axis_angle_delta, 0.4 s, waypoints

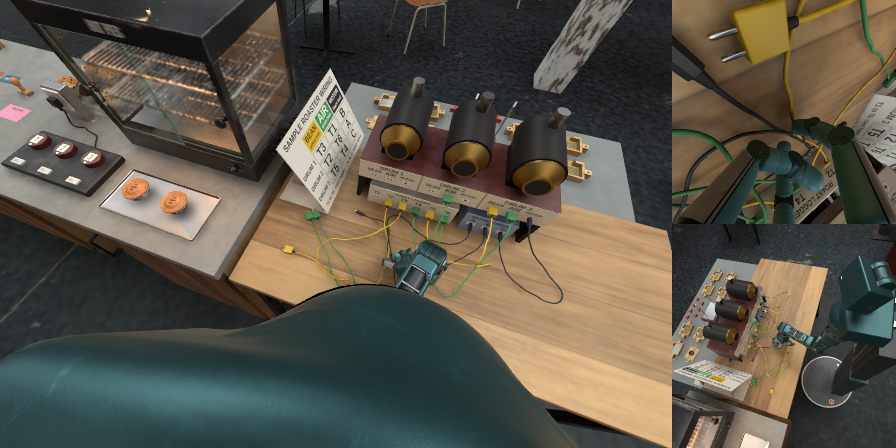R 471 -42 19, 45 42 -79, 58 53 61, 29, tips 0 29 104, 17 10 152, -17 10 153. Base. Head 19 60. Camera 93 22 851, 47 16 -87, 33 -94 0

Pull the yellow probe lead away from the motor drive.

position: 0.2 -0.4 -0.8; rotation: -0.03 -0.09 -1.00 0.5; gripper: 2.9; thumb: 0.0 0.0 0.2; index: 0.1 0.0 0.0; middle: -0.1 0.0 0.0
